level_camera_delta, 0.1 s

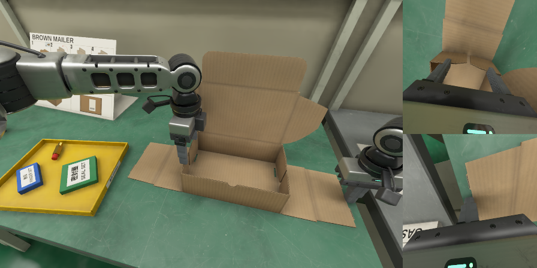R 385 430 243, 8 100 -2, -97 9 23, 0. L -34 353 349, 0 100 1, 24 -1 97, 84. Base. Head 12 41. Camera 443, 0 66 75, 100 0 0

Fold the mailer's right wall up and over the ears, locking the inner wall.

R490475503500500502500 L500511498499500501501 B500500500
